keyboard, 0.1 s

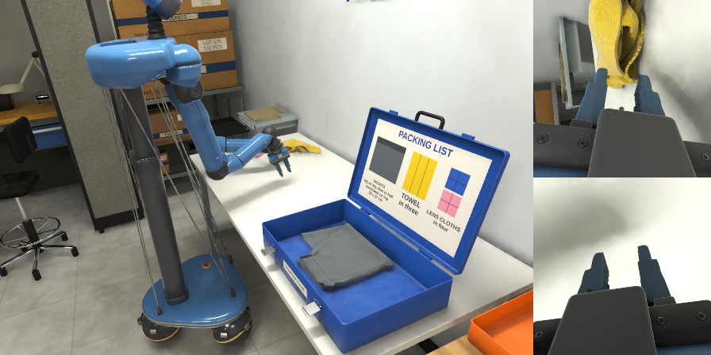R 37 775 1674, 28 95 11, 88 -30 36, 36. L 26 786 2036, 35 39 85, -16 92 -36, 33. Base. Camera 850, -3 43 90, 100 7 0

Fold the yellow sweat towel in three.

-
